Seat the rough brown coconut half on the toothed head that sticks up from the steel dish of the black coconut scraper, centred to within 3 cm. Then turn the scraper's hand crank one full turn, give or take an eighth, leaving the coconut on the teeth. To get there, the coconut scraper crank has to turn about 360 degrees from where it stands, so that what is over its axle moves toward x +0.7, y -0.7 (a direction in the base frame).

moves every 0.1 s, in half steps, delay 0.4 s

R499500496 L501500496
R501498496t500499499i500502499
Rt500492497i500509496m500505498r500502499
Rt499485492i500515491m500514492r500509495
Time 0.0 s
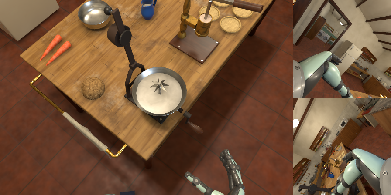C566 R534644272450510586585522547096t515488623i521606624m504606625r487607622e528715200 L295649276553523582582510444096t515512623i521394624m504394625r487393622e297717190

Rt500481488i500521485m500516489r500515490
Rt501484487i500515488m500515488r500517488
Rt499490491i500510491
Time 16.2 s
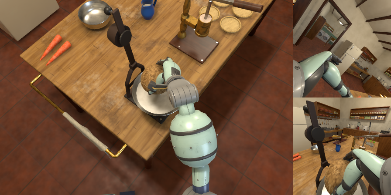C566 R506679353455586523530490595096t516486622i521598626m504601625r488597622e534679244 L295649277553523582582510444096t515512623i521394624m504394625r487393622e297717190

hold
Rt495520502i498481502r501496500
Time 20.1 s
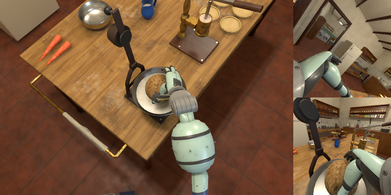C566 R508696354455586523530490595096t516479618i521615619m504615620r488615617e534686240 L295649276553523582582510444096t515512623i521394624m504394625r487393622e297717190

R544452446512506489500t500509502i500492501m500490501r500490500e533474464
R548492439512506489500t500508501i500492500m500490500r500490500e544474440
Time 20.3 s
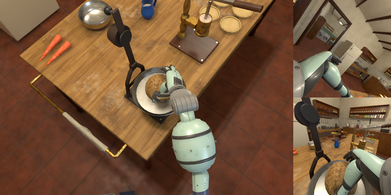C566 R508691354455586523530490595096t515484621i521610622m504610623r488610620e535683241 L295649276553523582582510444096t515512623i521394624m504394625r487393622e297717190

R548522439512506489500t500507500i500492500m500490500r500495500
R545538444511506491500t500508500i500495500m500495500r500494500
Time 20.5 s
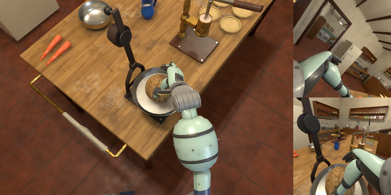C566 R509682352456586525531488594096t515489623i521602625m504603625r488602621e537680239 L295649277553523582582510444096t515512623i521394624m504394625r487393622e297717190

R538534453508504492500t500508500i500494500m500496500r500495500
R530532459506504493500t500504500e509500467
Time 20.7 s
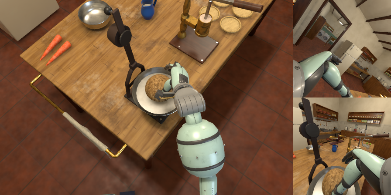C566 R514678346462587530533482593087t515495625i521596625m504596625r488596621e544676230 L295649277553523582582510444096t515512623i521394624m504394625r487393622e297717190

R525530461504504495500t500499500i500499500m499500500r500499500e498536479
R524532461504504495500t500501500i500499500m499499500
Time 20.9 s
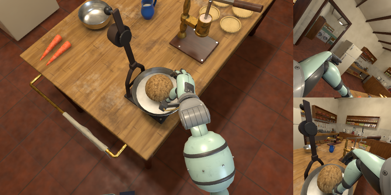C566 R519682340466587535534477591076t515500625i521591625m504590625r488592621e549671220 L295649276553523582582510444096t515512623i521394624m504394625r487393622e297717190

R524532461505502495500t500504500i500497500m500498500
R530540454510504493500t500499500i500499500m500499500
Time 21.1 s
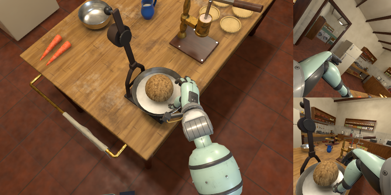C566 R522685337469587538534473590069t515505625i521588625m505588625r488588621e551667215 L295649276553523582582510444096t515512623i521394624m504394625r487393622e297717190

R538548448512506489500t500501500
R541558443512508487500
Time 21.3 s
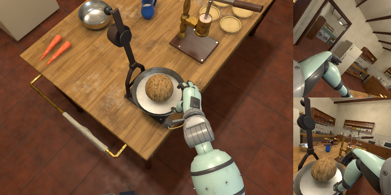C566 R524688334472587540534471589069t515504625i521587625m504588625r488587621e551672211 L295649276553523582582510444096t515512623i521394624m504394625r487393622e297717190

R544564440514508487500i500501500
R546570440512508487500
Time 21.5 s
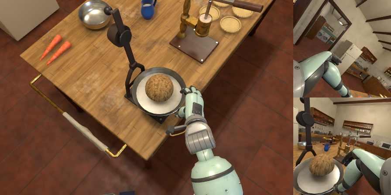C566 R527692331474587542535467588065t515507625i521585625m504587625r488588621e549680206 L295649277553523582582510444096t515512623i521394624m504394625r487393622e297717190

R547574443512508487500
R544578454512508487500
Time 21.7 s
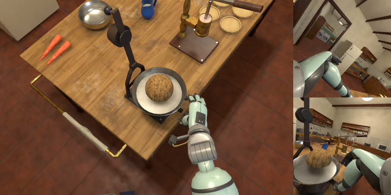C566 R533699324481586548536460584066t515506625i521586625m504587625r488588621e546689198 L295649276553523582582510444096t515512623i521394624m504394625r487393622e297717190

R538582467510508488500
R526570489507506491500
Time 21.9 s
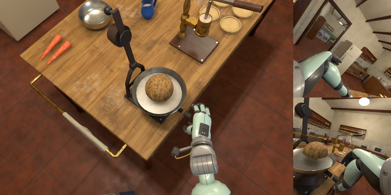C566 R537705319486584552536456582065t515506625i521586625m504587625r488588621e542697189 L295649276553523582582510444096t515512623i521394624m504394625r487393622e297717190

R513558506
R506532510502500499500
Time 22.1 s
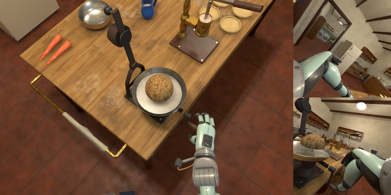C566 R543713314492582556536450579065t515506625i521586625m504587625r488588621e537702182 L295649276553523582582510444096t515512623i521394624m504394625r487393622e297717190

R501510502
hold
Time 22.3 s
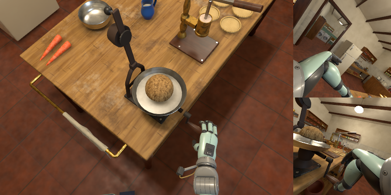C566 R546722311497581559536446576065t515506625i521586625m504587625r488588621e534707180 L295649276553523582582510444096t515512623i521394624m504394625r487393622e297717190

hold
hold
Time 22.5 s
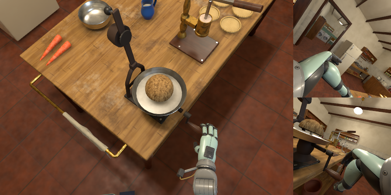C566 R548727313498580560536445575065t515506625i521586625m504587625r488588621e533708182 L295649276553523582582510444096t515512623i521394624m504394625r487393622e297717190

hold
hold
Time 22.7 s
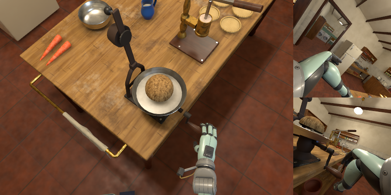C566 R548728313498580560536444575065t515506625i521586625m504587625r488588621e533708182 L295649276553523582582510444096t515512623i521394624m504394625r487393622e297717190

R502500499
hold
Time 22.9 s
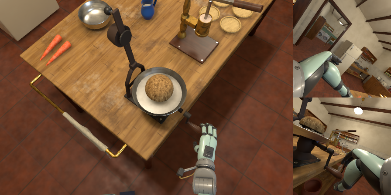C566 R548727313498580560536445575065t515506625i521586625m504587625r488588621e533708182 L295649276553523582582510444096t515512623i521394624m504394625r487393622e297717190

hold
R499516512i500499500m500499500r500499500
R498536529t500503500i500495500m500495500r500495500
R499552539t500504500
